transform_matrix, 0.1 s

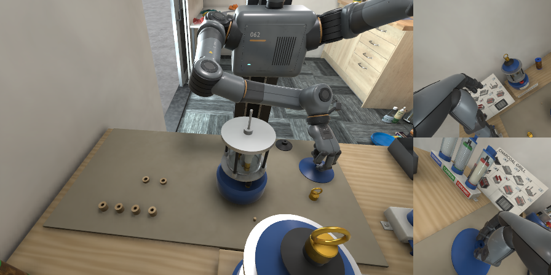R 474 156 45, 4 1 -100, 97 24 4, 14, tips 16 28 124, 25 59 125, 6 59 125, -13 41 57. L 610 120 500, -1 0 -100, -100 0 1, 96, tips 17 13 122, 29 -106 123, 6 -107 125, -18 -107 121. Base. Camera 952 -176 562, -75 -7 -66, -8 100 -2
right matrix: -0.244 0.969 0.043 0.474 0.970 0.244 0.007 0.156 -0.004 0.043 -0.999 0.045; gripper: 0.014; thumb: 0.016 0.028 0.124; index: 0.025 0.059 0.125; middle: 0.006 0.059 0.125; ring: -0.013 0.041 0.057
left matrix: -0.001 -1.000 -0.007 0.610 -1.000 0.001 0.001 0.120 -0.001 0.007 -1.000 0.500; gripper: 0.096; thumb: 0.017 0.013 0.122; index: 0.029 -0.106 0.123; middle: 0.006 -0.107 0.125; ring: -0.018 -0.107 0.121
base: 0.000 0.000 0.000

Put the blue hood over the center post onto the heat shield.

right matrix: -0.244 0.969 0.041 0.474 0.970 0.244 0.006 0.156 -0.004 0.041 -0.999 0.050; gripper: 0.000; thumb: 0.020 0.054 0.115; index: 0.024 0.045 0.120; middle: 0.006 0.048 0.120; ring: -0.013 0.042 0.057
